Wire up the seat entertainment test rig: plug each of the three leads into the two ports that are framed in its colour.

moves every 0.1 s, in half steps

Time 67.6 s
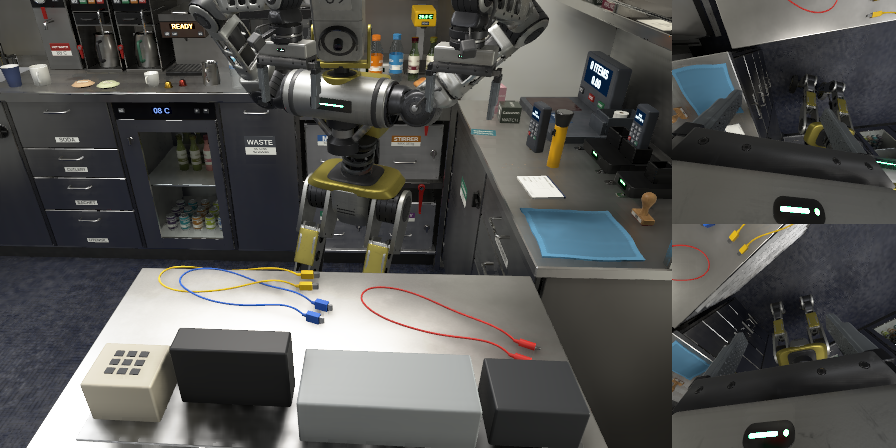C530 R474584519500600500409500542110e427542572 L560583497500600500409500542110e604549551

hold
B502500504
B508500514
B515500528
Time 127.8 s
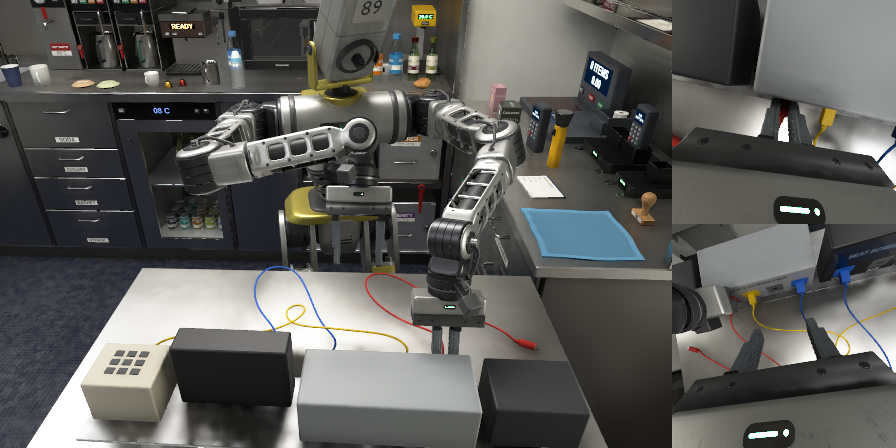C530 R507625429497582443400500507060e439595462 L542658400498595468400500507013e577594479

hold
hold
L500500490e504488502
L500500500
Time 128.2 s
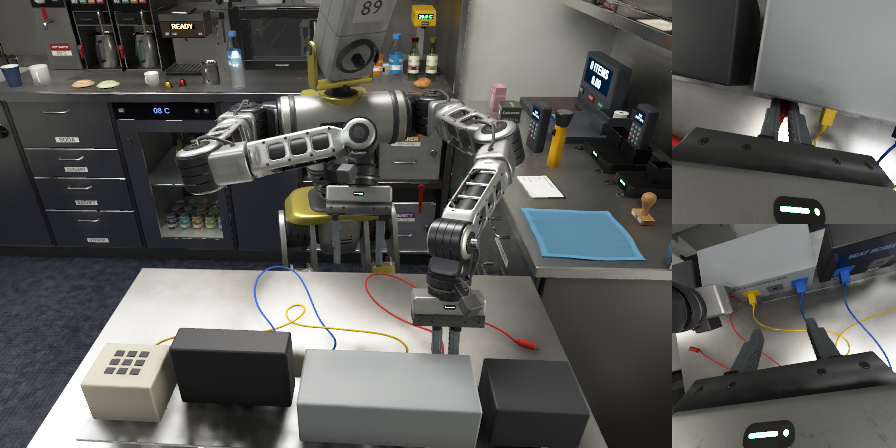C530 R507625429497582443400500507060e439595462 L542658400498595467400500507012e577593479

L501500502
L501500502
hold
hold
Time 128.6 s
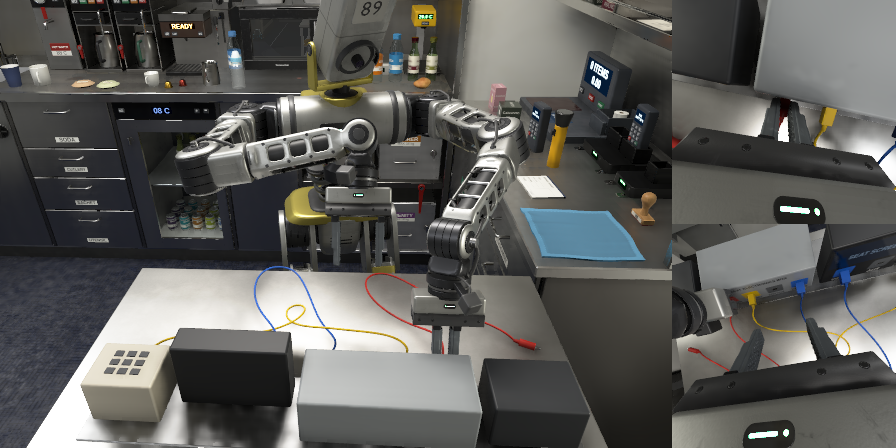C530 R507626428497583444400500507060e439595462 L542658400498594465400500507012e579592480

L501500502500500500515
hold
hold
hold
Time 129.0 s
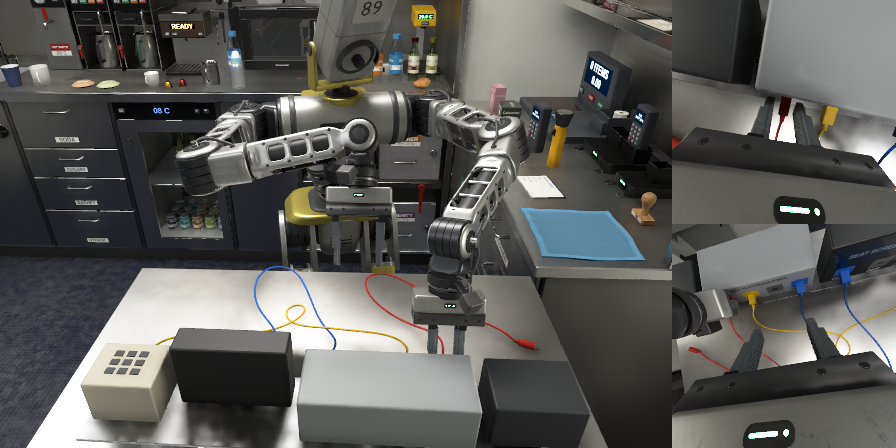C530 R507625428497582444400500507060e439595462 L542658400498594466400500507027e579592480

L501488504
L501468512
L515448523500488500500
L539440535500468500500
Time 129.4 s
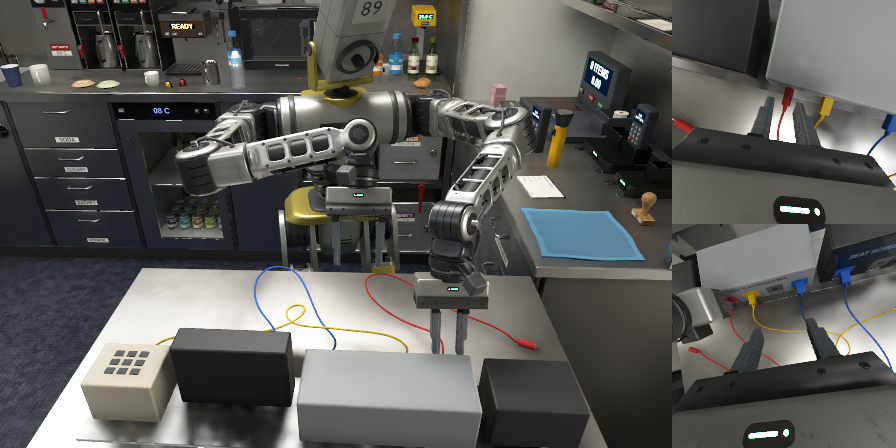C530 R507626428497583444400500507060e439595462 L545650404500594465400500500027e582588482

L562452541500454500497
L573480537500444500500
L577504532503440500500e529478521
L576514530503438500500
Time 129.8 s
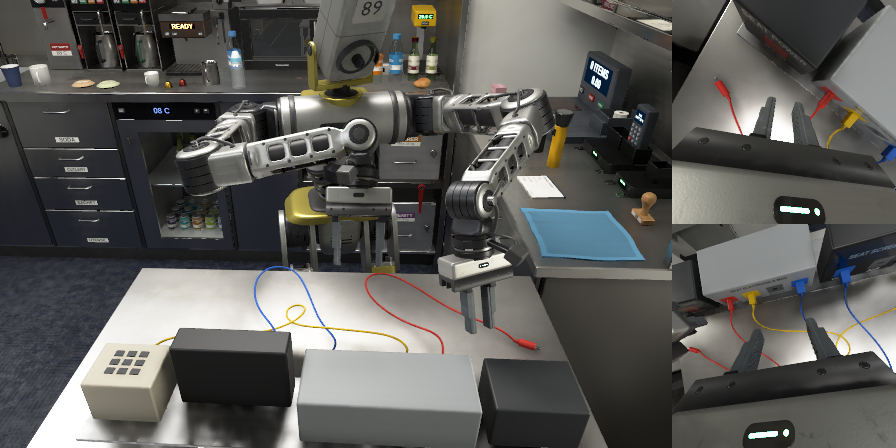C530 R507625428497583444400500507060e439595462 L560646411514594469408500460024e591580487

L577520532500438500500
L579526531500438500500
R500500500 L576530527500440500500
L571530527500444500500e516506508
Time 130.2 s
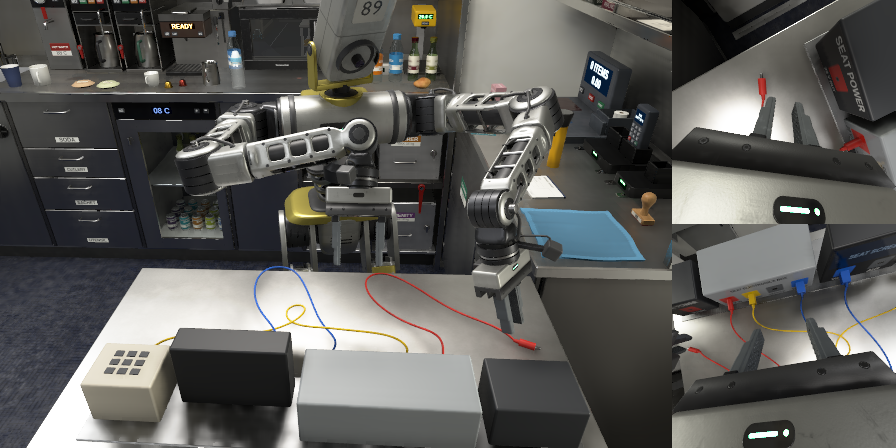C530 R507626428497583444400500507060e439595462 L577652418526594478435500424024e596581490

L558526524500454500500e512504506
L541516517500468500500
L523510510500480500500
L510504503
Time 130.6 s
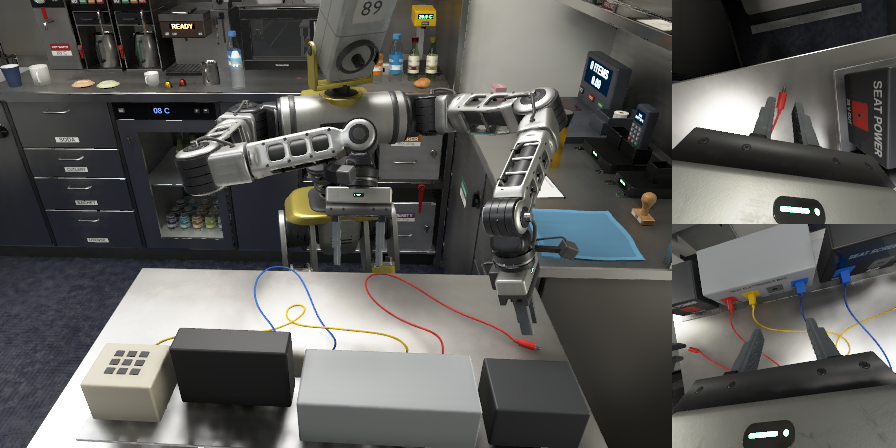C530 R507625428497583444400500507060e439595462 L584655421530594484454499411024e599582492

hold
L500500500
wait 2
L500510500
L500524500
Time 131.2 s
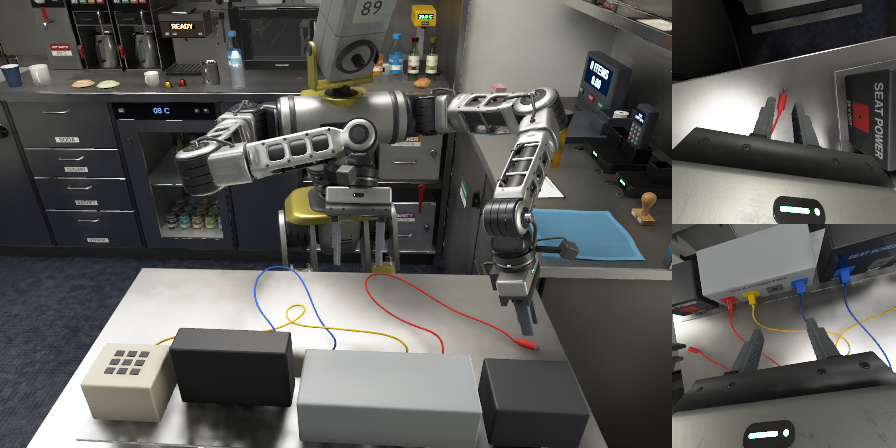C530 R507625428497583444400500507060e439595462 L584656421530594484453499412024e599582492

L500538500500502500500e506532495
L500544500
L503538500
L500524500500500500500
